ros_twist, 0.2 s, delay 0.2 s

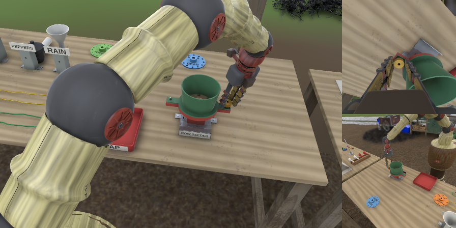R 671 -436 117, 17 10 -98, -49 87 0, 35. Camera -123 -202 829, 71 -3 -71, 1 -100 5

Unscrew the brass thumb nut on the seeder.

twist: {linear: {x: 0.001, y: -0.011, z: -0.003}, angular: {x: 0.02, y: -0.01, z: 1.92}}
gripper: {position: 0.026}
